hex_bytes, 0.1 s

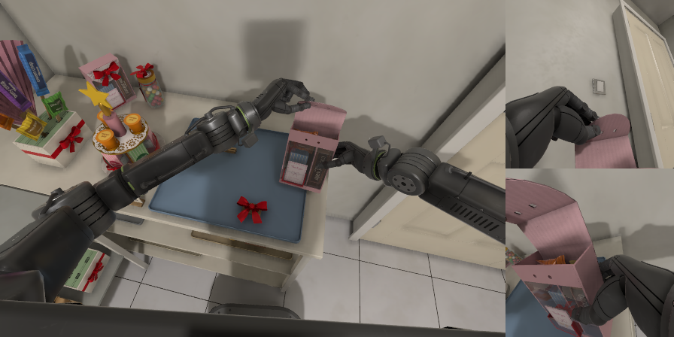R 171 492 359, -85 51 9, 28 30 91, 42, tips 14 10 105, 18 65 105, 4 65 105, -10 65 102, -23 60 91. L 116 356 412, 94 33 10, -19 76 -62, 0, tips 13 -32 104, 21 -43 106, 5 -42 104, -9 -34 49, -18 -34 44. Base. Head 3 56. Camera 630, 0 83 56, 100 0 0

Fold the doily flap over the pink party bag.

800800800800800800A8D8008008008008008008008008008008008008008008007F48318008788048C8FFF800800800800800800800800800800800800800800800800800800800800
